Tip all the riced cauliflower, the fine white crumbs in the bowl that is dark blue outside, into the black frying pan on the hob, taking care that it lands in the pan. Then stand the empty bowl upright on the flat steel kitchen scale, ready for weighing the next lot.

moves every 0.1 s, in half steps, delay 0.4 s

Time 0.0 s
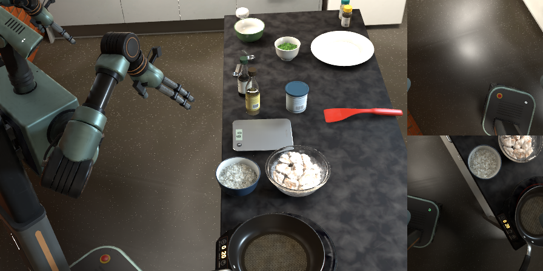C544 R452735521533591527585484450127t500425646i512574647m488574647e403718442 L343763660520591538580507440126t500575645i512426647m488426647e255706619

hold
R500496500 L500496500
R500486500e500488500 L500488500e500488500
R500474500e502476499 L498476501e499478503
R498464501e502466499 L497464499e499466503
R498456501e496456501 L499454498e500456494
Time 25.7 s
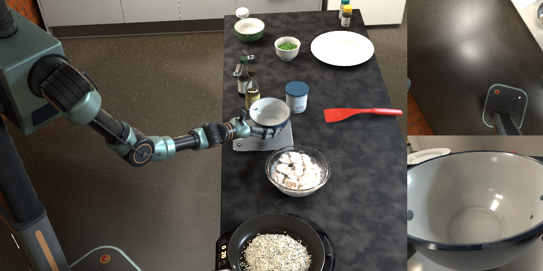C544 R525834603584522550550505414123t500428646i512571646m488564647e421785529 L344717660520591538580507440126t500575645i512426647m488426647e255659619

hold
R497496499
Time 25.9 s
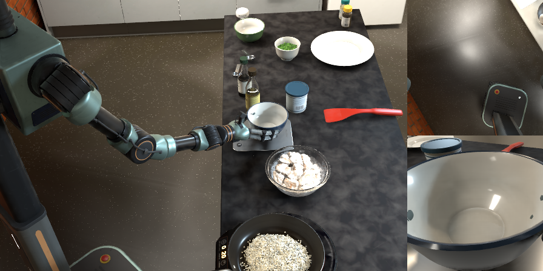C544 R524839604582526551553500415123t500428646i512571646m488564647e422784531 L344717660520591538580507440126t500575645i512426647m488426647e255659619

hold
R497500499500500500500
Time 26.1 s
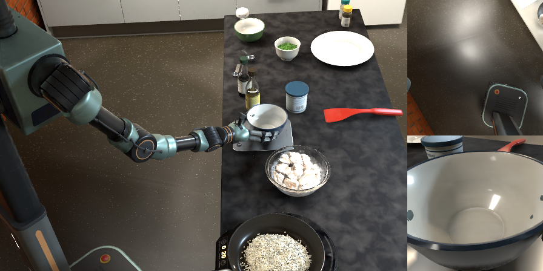C544 R524841604581526552554500416123t500428646i512571646m488564647e423784531 L344717660520591538580507440126t500575645i512426647m488426647e255659619

R499504498
R497508499498502501500
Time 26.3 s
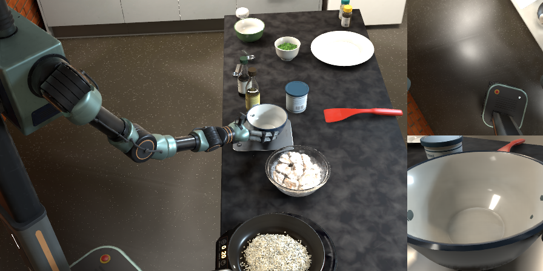C544 R524840604582526551553500415123t500428646i512571646m488564647e422784531 L344717660520591538580507440126t500575645i512426647m488426647e255659619

R497508499
R496508499499500503500
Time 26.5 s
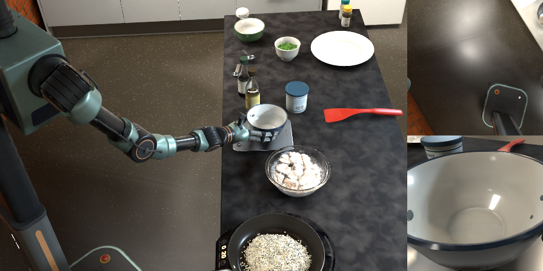C544 R524841604582526551553500415123t500428646i512571646m488564647e422784531 L344717660520591538580507440126t500575645i512426647m488426647e255659619

R497508499
R497496497500500500500
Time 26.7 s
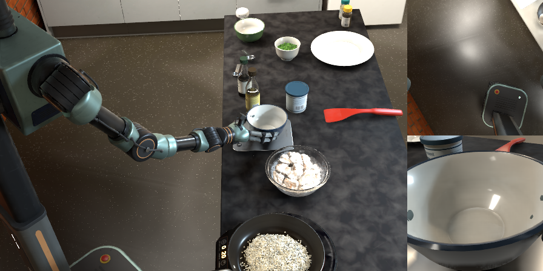C544 R524841604582527551553500415123t500428646i512571646m488564647e423783532 L344717660520591538580507440126t500575645i512426647m488426647e255659619

R497494497
hold
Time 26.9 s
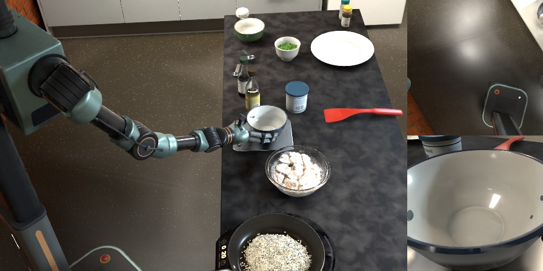C544 R524843604582527550553499415123t500428646i512571646m488564647e424783533 L344717660520591538580507440126t500575645i512426647m488426647e255659619

hold
R499496498
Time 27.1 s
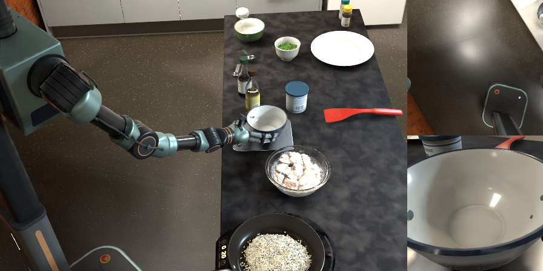C544 R524843604582527551553500415122t500428646i512571646m488564647e424782533 L343717660520591538580507440126t500575645i512426647m488426647e255659619

hold
Rt500516504i500485503m500486502
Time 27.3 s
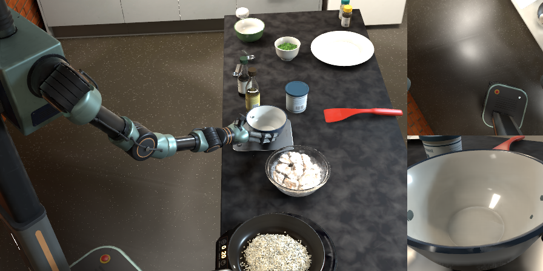C544 R523842604582528551553500415122t500428646i512571646m488564647e423783532 L344717660520591538580507440126t500575645i512426647m488426647e255659619

Rt500501500i500499500m500499500
Rt500499500i500501500m500501500
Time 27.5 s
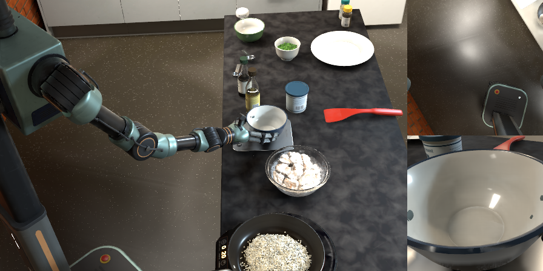C544 R524842604582528551553499415122t500428646i512571646m488564647e423783532 L344717660520591538580507440126t500575645i512426647m488426647e255659619

Rt500498500i500502500m500503500
R497498499t500497500i500503501m500503501
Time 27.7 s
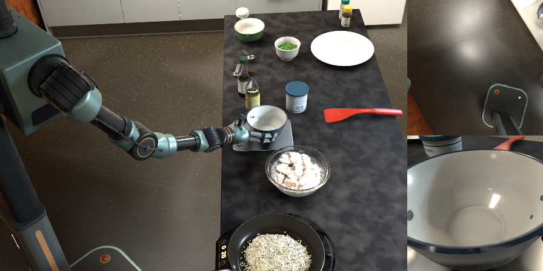C544 R524842604582528551553499415123t500428646i512571646m488564647e423783532 L344717660520591538580507440126t500575645i512426647m488426647e255659619

Rt500494497i500506499m500507500
R497498499499500503500t500485490i500513493m500518493
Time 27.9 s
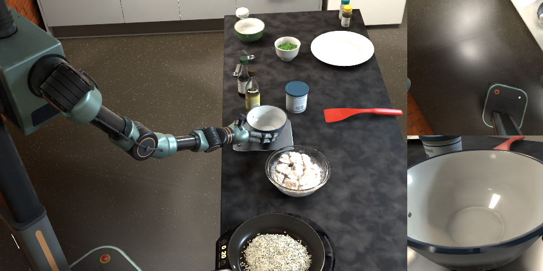C544 R524842604582528551553499415125t500426645i512572645m488565646e423783532 L344717660520591538580507440126t500575645i512426647m488426647e255659619

Rt500481487i500516489m500522488
R499498498500500500500t500488492i500512491
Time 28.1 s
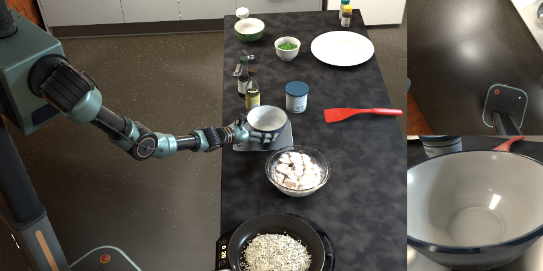C544 R524842604582527551553499415127t500425645i512574645m488567646e423783532 L344717660520591538580507440126t500575645i512426647m488426647e255659619

Rt500496497
hold
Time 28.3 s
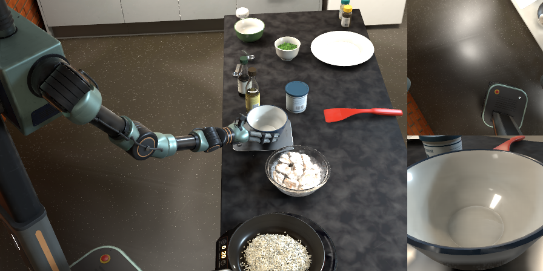C544 R524842604582528551553499415127t500421644i512578645m488572646e423783532 L343717660520591538580507440126t500575645i512426647m488426647e255659619

Rt500501500
hold
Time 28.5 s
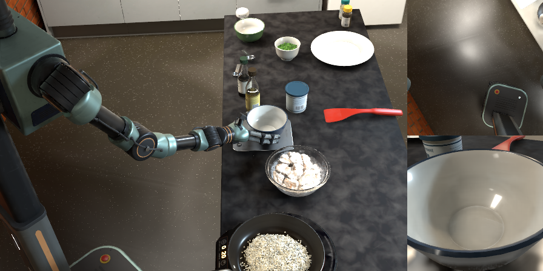C544 R524842604582528550553499415127t500407634i512589637m488588637e423783532 L343717660520591538580507440126t500575645i512426647m488426647e255659619

hold
R492496494501500497500
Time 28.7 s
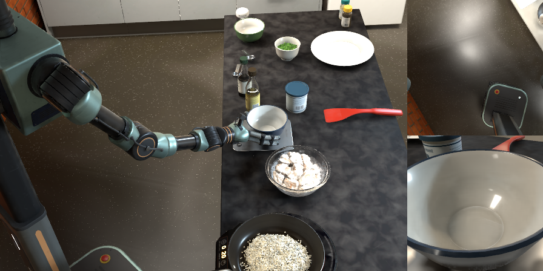C544 R524842604582528550553499415127t500407634i512591635m488591635e423783532 L344717660520591538580507440126t500575645i512426647m488426647e255659619

R480494485504502492500
R465488476507504489500
R449480468508504485500
R439476463510502484500
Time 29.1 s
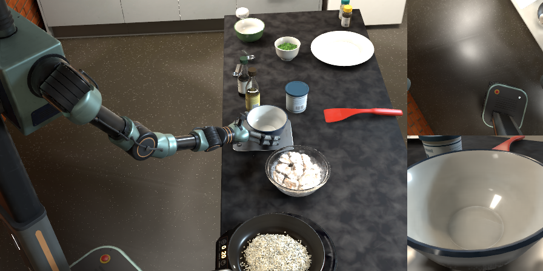C544 R524842604582528550553499415127t500408634i512592635m488592635e423783532 L343717660520591538580507440126t500575645i512426647m488426647e255659619

R438470459508498487500
R441468463507496489500
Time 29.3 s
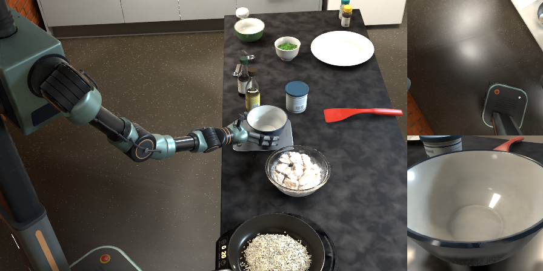C544 R522842603583526550552499415127t500408634i512592635m488592635e421785531 L344717660520591538580507440126t500575645i512426647m488426647e255659619

R446470465506496492500
R455472471504496494500
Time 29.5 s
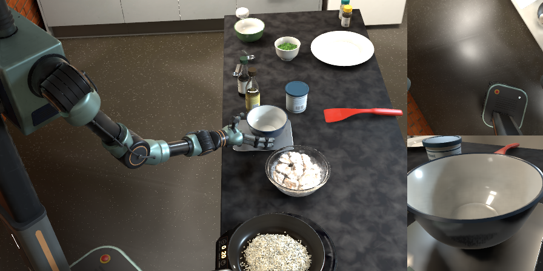C544 R517840600584521550551499414127t500408634i512592635m488592635e415788527 L344717660520591538580507440126t500575645i512426647m488426647e255659619

R468478479503498497500
R479484486
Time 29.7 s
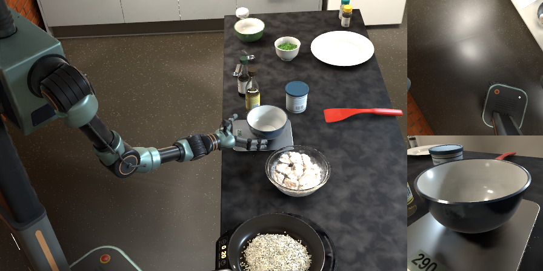C544 R511837596585515551551499414127t500407634i512592635m488592635e408791521 L343717660520591538580507440126t500575645i512426647m488426647e255659619

R489492491502498499500
hold
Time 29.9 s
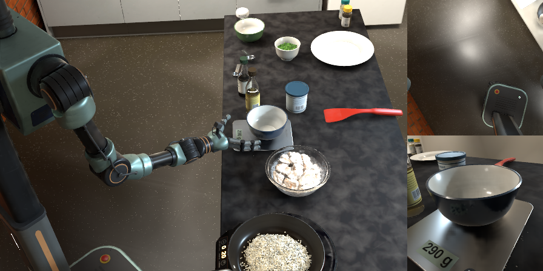C544 R505834592585512552552500415127t500407634i512592635m488592635e402793515 L343717660520591538580507440126t500575645i512426647m488426647e255659619

hold
hold
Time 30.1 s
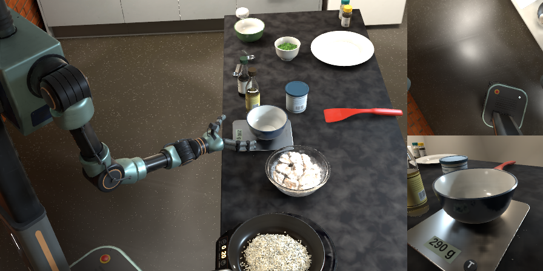C544 R501832590584511553553500415127t500407634i512592635m488592635e398793511 L343717660520591538580507440126t500575645i512426647m488426647e255659619

hold
hold
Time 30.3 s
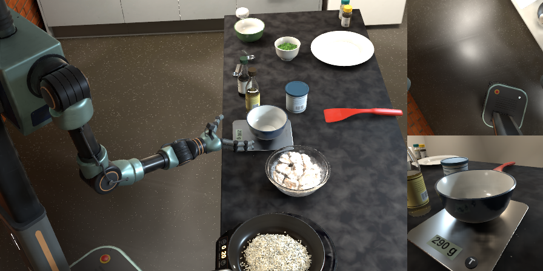C544 R500831589584510554554500416127t500407634i512592635m488592635e396793510 L343717660520591538580507440126t500575645i512426647m488426647e255659619

R501498497
R503498495
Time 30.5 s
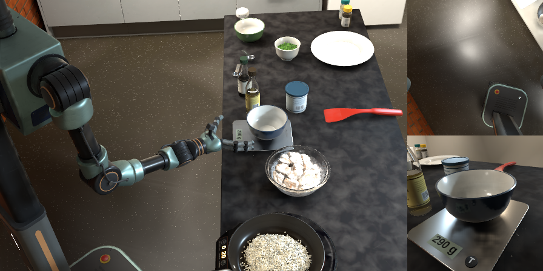C544 R500831589584510554554500416127t500407634i512592635m488592635e396793510 L343717660520591538580507440126t500575645i512426647m488426647e255659619

hold
hold
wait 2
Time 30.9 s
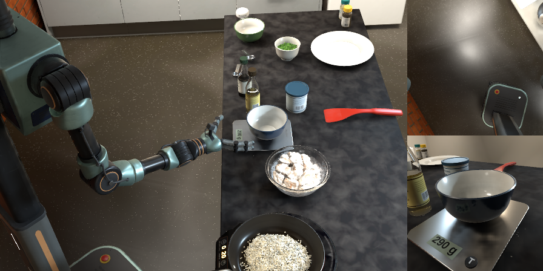C544 R500831589584510554554500416127t500407634i512592635m488592635e397793510 L343717660520591538580507440126t500575645i512426647m488426647e255659619

hold
hold
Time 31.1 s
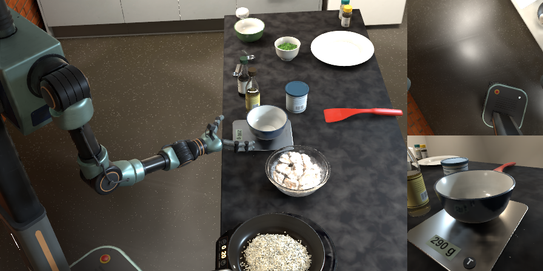C544 R501831589584510554554500416127t500407634i512592635m488592635e397793509 L343717660520591538580507440126t500575645i512426647m488426647e255659619

hold
hold
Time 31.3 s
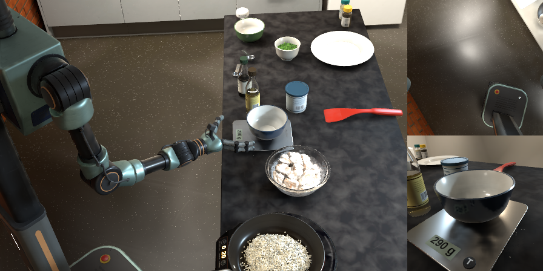C544 R501831589584510554554500416127t500407634i512592635m488592635e397793509 L344717660520591538580507440126t500575645i512426647m488426647e255659619

hold
hold
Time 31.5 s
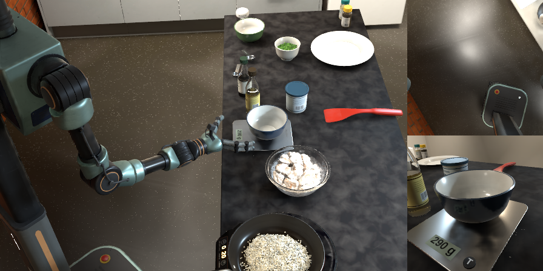C544 R501831589584510554554500416127t500407634i512592635m488592635e397793509 L343717660520591538580507440126t500575645i512426647m488426647e255659619

hold
hold
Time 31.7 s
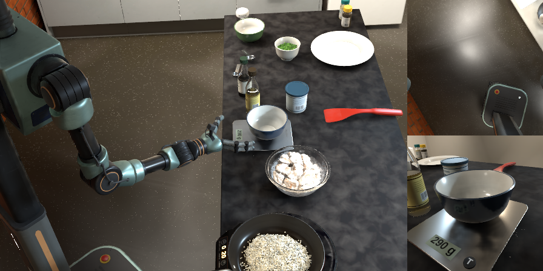C544 R501831589584510554554500416127t500407634i512592635m488592635e397793509 L343717660520591538580507440126t500575645i512426647m488426647e255659619

done
